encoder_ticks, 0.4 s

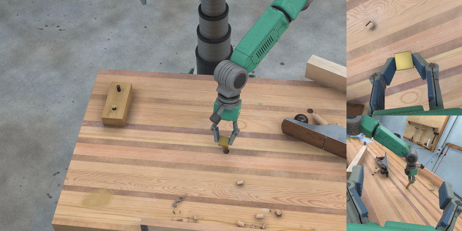R joints 139 56 58 144 2 24 113, 412 -84 364, 57 82 -7, 82 -57 3, 116. L joints 110 8 44 58 122 52 -147, 726 156 82, 32 -4 -95, -9 -100 1, 30. Torso joints 339. Camera 1765 320 1481, -61 -18 -77, -21 98 -7
3627,2683,2705,3683,2071,2322,3338,116,3301,2143,2547,2711,3432,2636,380,30,339

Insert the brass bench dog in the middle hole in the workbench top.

3627,2685,2705,3684,2071,2322,3338,116,3279,2136,2555,2670,3437,2651,356,1,339
